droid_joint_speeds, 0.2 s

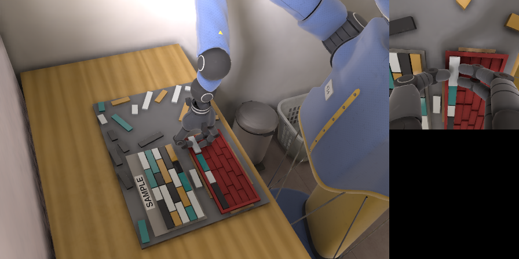R joints 117 18 -114 125 -64 12 -7, 569 15 36, 0 -1 -100, -93 -37 0, 14, tips 0 -19 159, 15 17 160, -15 17 161. Torso joints 593. Base. Camera 683 786 1033, -9 -64 -76, -100 3 9

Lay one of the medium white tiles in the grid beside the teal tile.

[-0.03, -0.01, -0.01, 0.00, 0.01, -0.02, -0.04, 1.00, 0.000, 0.000, 0.000, 0.000, 0.000, 0.000, 0.000, 0.000, 0.000, 0.000, 0.000, 0.000, 0.00]
